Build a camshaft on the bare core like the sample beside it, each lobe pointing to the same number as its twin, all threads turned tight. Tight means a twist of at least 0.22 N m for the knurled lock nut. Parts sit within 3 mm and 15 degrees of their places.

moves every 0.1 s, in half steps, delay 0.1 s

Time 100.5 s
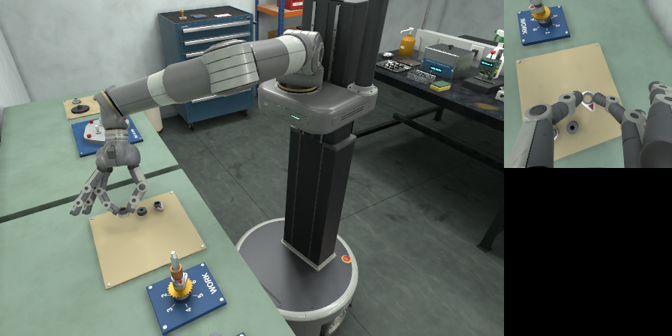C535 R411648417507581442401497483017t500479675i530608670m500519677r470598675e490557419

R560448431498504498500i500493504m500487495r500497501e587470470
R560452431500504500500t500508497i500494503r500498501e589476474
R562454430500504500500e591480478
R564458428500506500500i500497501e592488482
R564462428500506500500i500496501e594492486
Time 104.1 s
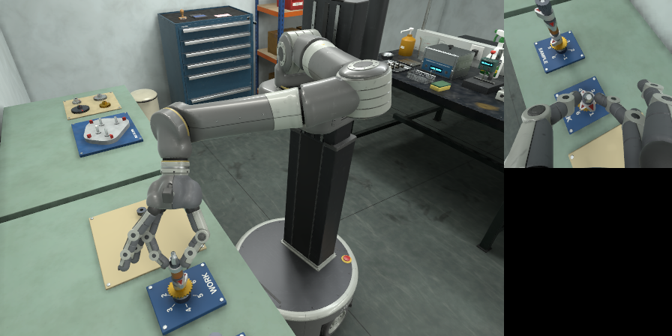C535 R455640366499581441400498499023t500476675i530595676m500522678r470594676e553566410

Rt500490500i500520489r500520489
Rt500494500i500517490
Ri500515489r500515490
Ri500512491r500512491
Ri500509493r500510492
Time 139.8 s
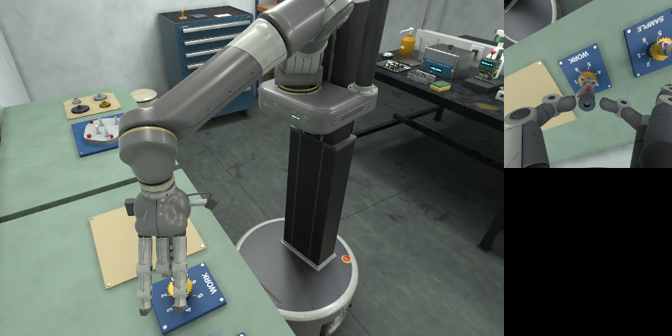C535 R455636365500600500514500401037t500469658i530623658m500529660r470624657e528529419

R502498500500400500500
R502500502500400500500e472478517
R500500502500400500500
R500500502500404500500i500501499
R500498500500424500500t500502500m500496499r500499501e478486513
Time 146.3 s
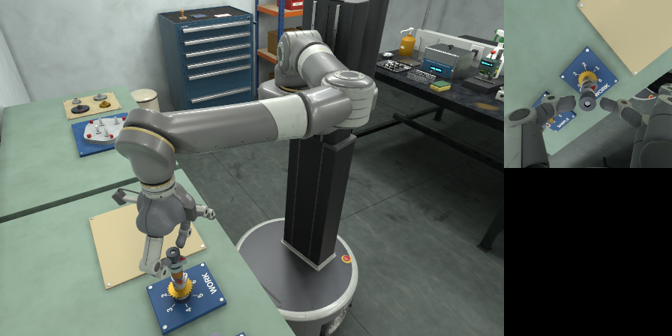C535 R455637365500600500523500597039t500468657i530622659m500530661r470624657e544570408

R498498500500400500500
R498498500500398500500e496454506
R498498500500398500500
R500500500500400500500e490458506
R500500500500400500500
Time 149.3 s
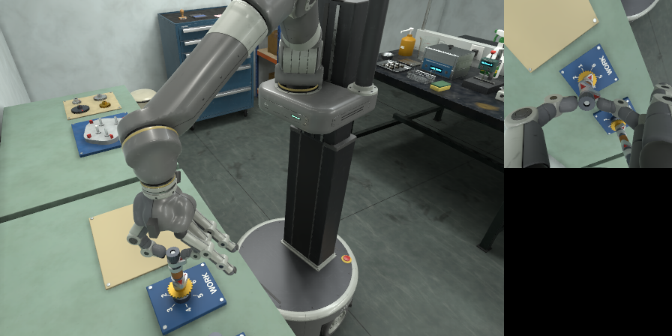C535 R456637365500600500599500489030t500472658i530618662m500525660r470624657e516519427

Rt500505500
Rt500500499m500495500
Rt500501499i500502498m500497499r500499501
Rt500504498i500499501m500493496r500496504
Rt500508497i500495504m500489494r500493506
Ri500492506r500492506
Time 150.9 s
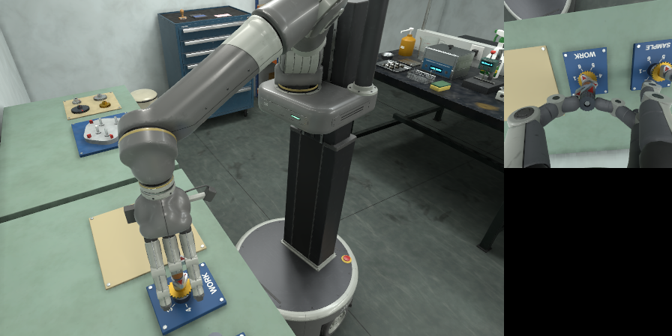C535 R455637365500600500514500401022t500475658i530603673m500520660r470597675e527529419

R500500500500606500500r500497501
R500500500500608500500e530538481
R500500500500608500500
R500500500500606500500
R500500500500606500500e524544483
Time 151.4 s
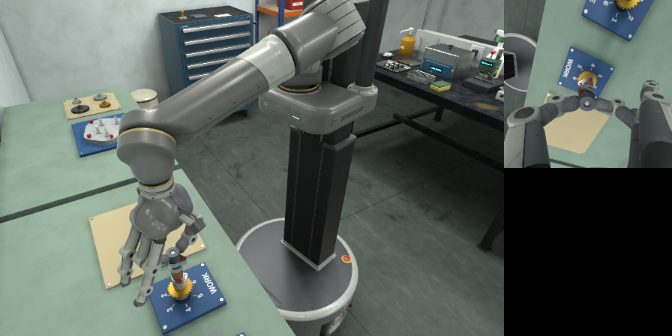C535 R455637365500600500422500437022t500475658i530603673m500520660r470594676e535538414

R500500500500608500500
R500500498500608500500
R500500500500606500500e518548486
R500500500500606500500
R500500500500608500500
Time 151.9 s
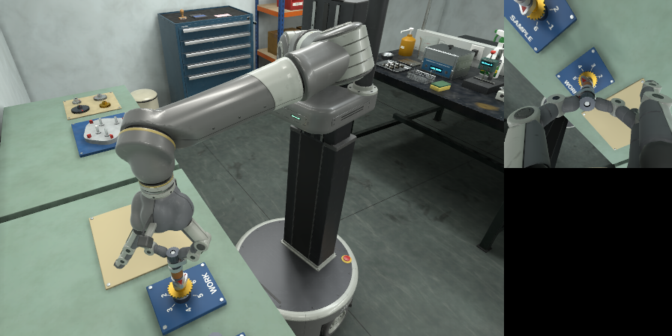C535 R455637365500600500406500535022t500475658i530603673m500520660r470594676e541551411

R500500500500608500500e512550490
R500500500500606500500
R500500500500606500500e506550492
R500500500500608498500
R500500500500608498500e502548496
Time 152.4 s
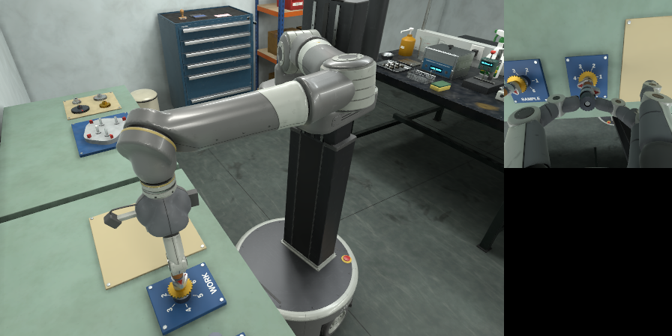C535 R455637365500600500482500598022t500475658i530603673m500521660r470594676e544565408

R500500500500606500500
R500500500502606500500e498550498
R498500500500608498500
R498500500500606500500
R500500500500590500500e492542500
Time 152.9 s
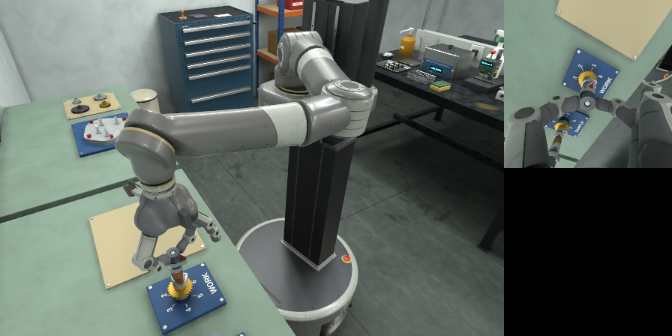C535 R456637365500600500575500567022t500475658i530603673m500521660r470594676e544578408

R500500500500568500500t500505498i500504498m500491496
R500500502500536500500t500502499i500501499m500497499
R500500502500512500500t500499500i500499500m500501500
Rt500498500i500499501m500502500
Rt500497500m500503500
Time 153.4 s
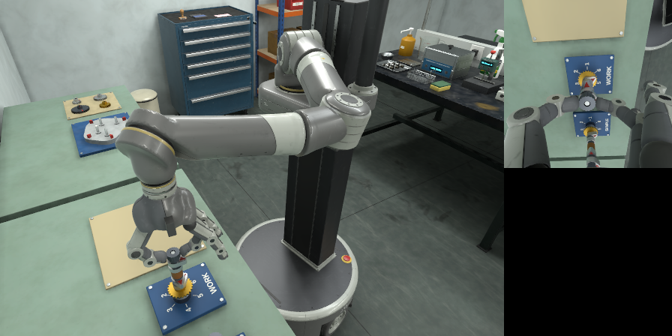C535 R456637365500600500592500539025t500474658i530603673m500522660r470594676e543582408

Rt500497500m500503500
Ri500502499m500503500r500504498
Ri500504497r500507497
Rt500500499i500511492r500516492
Rt500501500i500508495r500517490
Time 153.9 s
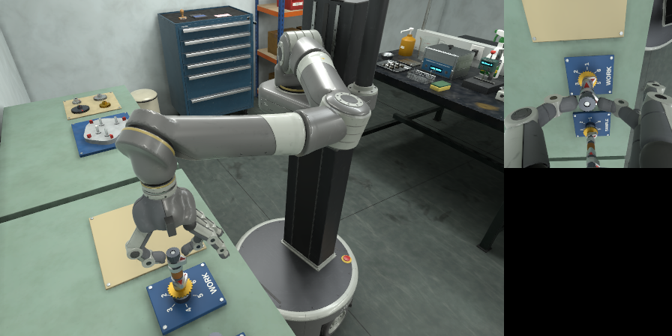C535 R456637365500600500592500539031t500471658i530605672m500526660r470602673e543582408

R500500500500498500500t500497500i500516488m500504500r500516489
R500500500500486500500i500510492r500514489
R500500500500470500500i500508493r500511492
R500498502500438500500i500507494
R498498502500410500500r500503497e502460498
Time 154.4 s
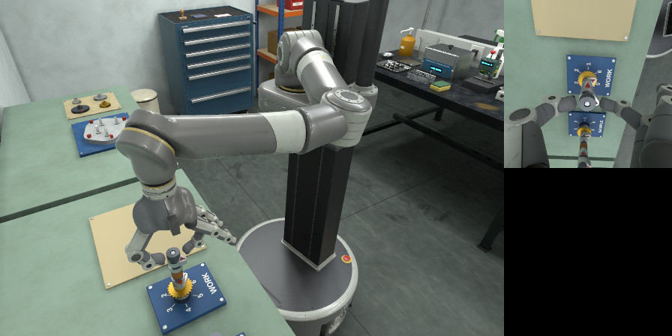C535 R456637365500600500579500562037t500469658i530621660m500529661r470624658e544579408

R498498502500400500500r500501499
R498500502500398500500e500458500
R500498500500396500500
R500500500500396500500
R500500500500398500500e496456504
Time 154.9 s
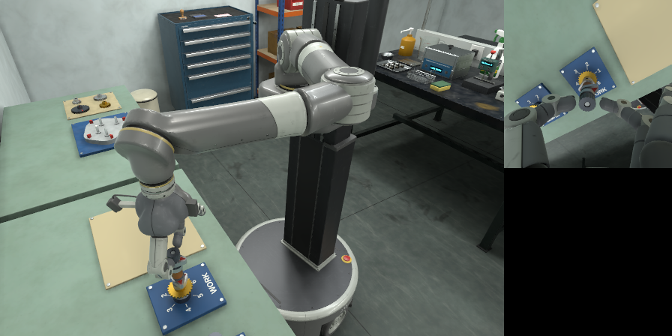C535 R455637365500600500491500600038t500468658i530625657m500530661r470625657e544566408

R498498500500398500500
R498500500500398502500
R498498500500398500500e494458508
R500498500500398500500
R498500500500398500500
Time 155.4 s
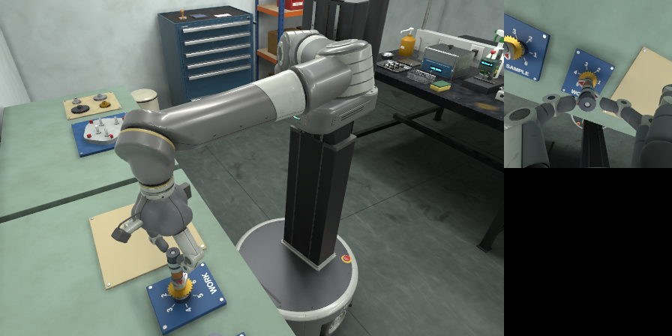C535 R455637365500600500412500547038t500468658i530625657m500530661r470625657e541553410

R500500500500396500500e486458510
R500498498500396500500
R500500498500398500500
R500500500500398500500e482462512
R502498500500398500500
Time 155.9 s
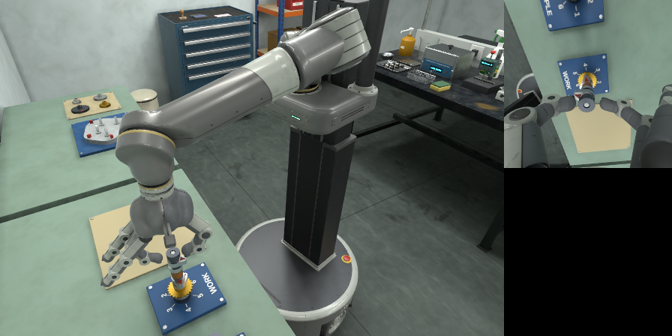C535 R455637364500600500413500452038t500468658i530625657m500530661r470625657e536541413

R502498500500398500500
R500498500500398500500e476462515
R500500500500398500500
R502500500500396500500e476468517
R500500500500398500500
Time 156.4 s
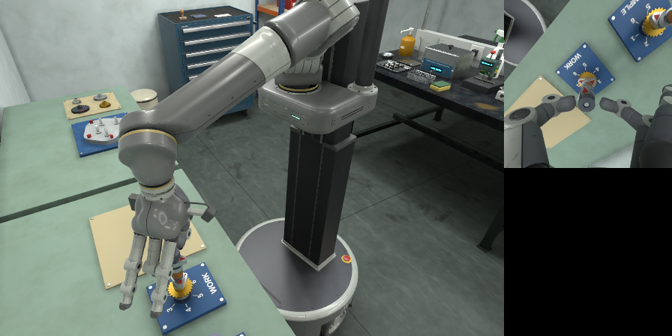C535 R455637364500600500493500400038t500468658i530625657m500530661r470625657e529531418

R502500500500398500500
R500498500500398500500e472472517
R500498502500398500500
R502500502500402500500t500501500m500499499e472476517
R500500502500422500500t500503499i500499501m500496498r500498501
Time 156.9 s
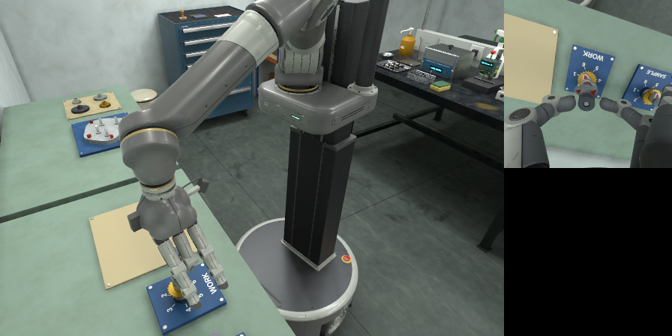C535 R456637365500600500579500439038t500468658i530625657m500529660r470625657e521523423

R500500500500446500500t500502500i500500499m500498500r500499500
R500498500500474500500t500503499i500499501m500496499r500499501
R500498500500494500500t500505498i500495505m500493497r500496503
Rt500501500i500501500m500499500r500501500
Rm500502501
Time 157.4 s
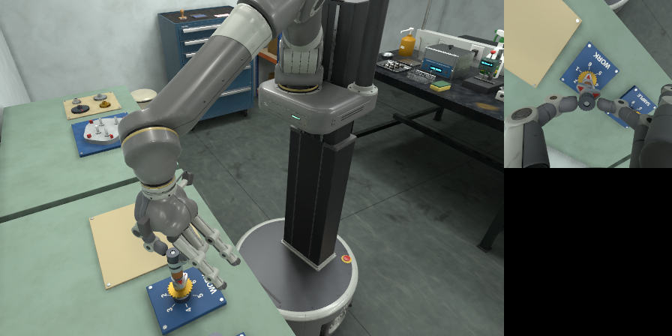C535 R456637365500600500592500460027t500472657i530622660m500523658r470622659e519521425

Rt500498501i500503497m500504502r500503498
hold
Rt500504501m500496501
R500500500500498500500t500506500
Rt500506500m500495500
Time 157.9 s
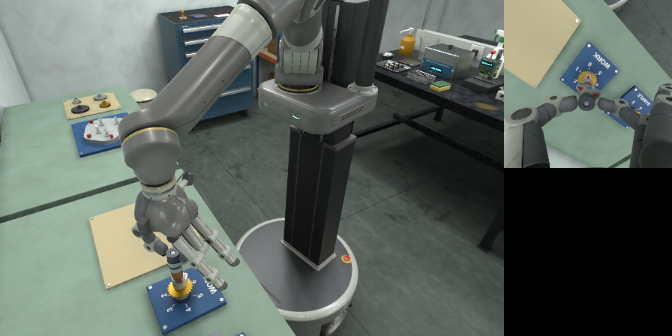C535 R456637365500600500592500460029t500472658i530621660m500525660r470625657e519521425

Rt500499500m500495500
Rt500499500m500499500
Rt500504497i500502498m500492496r500498502
Rt500511494i500498501m500484491r500495505
Rt500515492i500495504m500478487r500491508
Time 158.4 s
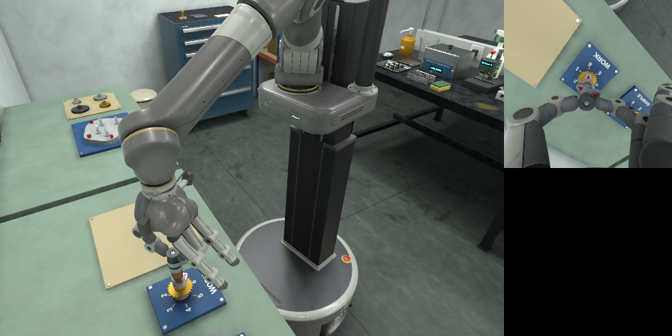C535 R456637365500600500592500461022t500474657i530619662m500520659r470623659e519521425

R500500500500504500500i500493505m500480489r500491507
R500498500500518500500t500515493i500495504m500479489r500492506
R500498500500536500500i500497502r500492506e516510490
R500498500500564500500i500499500r500492505
R500498500500586500500r500492505
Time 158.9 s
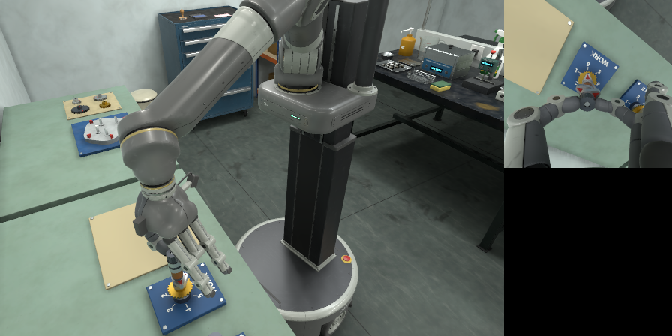C535 R455637365500600500577500436021t500475657i530607671m500519659r470610669e521523423

R500500500500596500500e530526481
R500500500500600500500i500504498r500494503
R500500498500598500500
R500500500500598500500r500495503e530532481
R500498500500598500500r500495503
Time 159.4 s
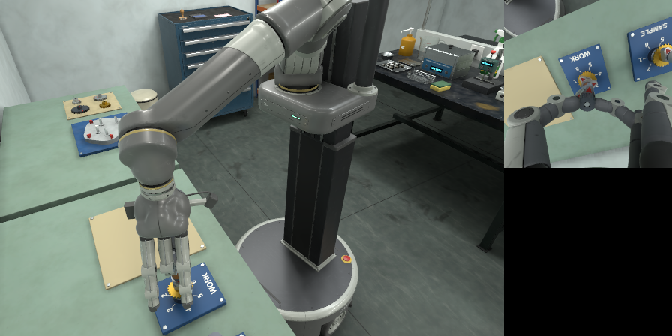C535 R455637365501600500494500400020t500476657i530607671m500519659r470601674e529531418

R500500500502598500500i500499500
R500500500502598500500e526538483
R500500500500598500500i500497501r500499500
R500500500500598500500i500495503e524540485
R500500500500598500500i500494503
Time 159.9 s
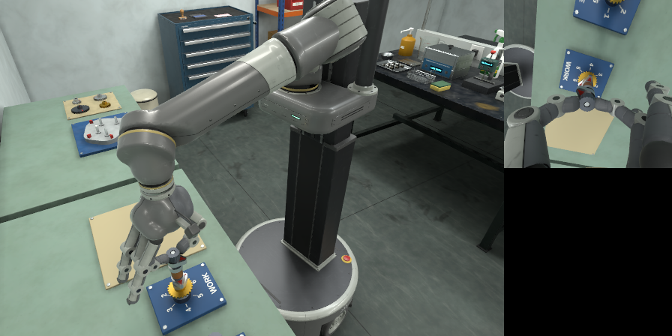C535 R455637365500600500415500447021t500476657i530604672m500519659r470597676e536541414

R500500500500598500500i500494503r500498500
R500500500500598500500e516546486
R500500500500598500500i500496502r500498501
R500500500500598500500
R500500500500598498500e508544490
